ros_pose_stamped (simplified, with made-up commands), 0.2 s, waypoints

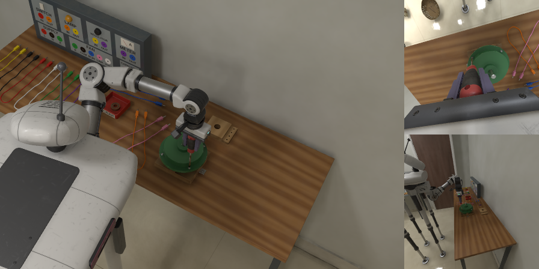R 534 -264 222, 0 0 -100, 19 98 0, 33. Base. Camera -461 -525 1569, 61 14 -78, 32 -94 8
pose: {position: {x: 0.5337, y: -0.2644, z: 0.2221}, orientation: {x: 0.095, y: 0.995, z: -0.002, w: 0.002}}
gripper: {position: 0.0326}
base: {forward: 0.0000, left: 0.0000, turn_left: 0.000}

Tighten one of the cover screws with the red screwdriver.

pose: {position: {x: 0.5349, y: -0.2651, z: 0.2221}, orientation: {x: -0.178, y: 0.984, z: -0.001, w: 0.002}}
gripper: {position: 0.0012}
base: {forward: -0.0001, left: 0.0000, turn_left: 0.000}
